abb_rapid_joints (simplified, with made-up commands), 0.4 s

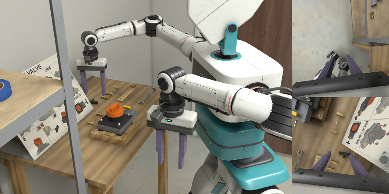R joints 117 66 -122 79 102 -85 123, 478 -482 69, -1 1 -100, 92 -40 -1, 76. L joints 143 56 -122 127 -59 86 -64, 330 230 169, 0 0 -100, 81 -59 0, 50. Torso joints 321. Base. Camera 583 1008 804, -20 -86 -46, -97 24 -2
T_ROB_R: MoveAbsJ [116.8,65.9,-122.1,79.5,102.3,-85.3,123.4], v10, fine, tool0;
T_ROB_R: g_MoveTo 76.5;
T_ROB_L: MoveAbsJ [142.7,55.6,-121.5,126.6,-59.4,85.6,-64.0], v10, fine, tool0;
T_ROB_L: g_MoveTo 49.6;
Set_torso [320.7];
Set_base [0.0,0.0,0.0];

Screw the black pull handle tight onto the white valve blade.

T_ROB_R: MoveAbsJ [112.1,62.6,-121.8,71.8,103.3,-82.2,120.6], v100, fine, tool0;
T_ROB_L: MoveAbsJ [142.6,55.6,-121.6,126.6,-59.4,85.5,-64.1], v10, fine, tool0;
Set_base [0.0,-0.1,0.0];
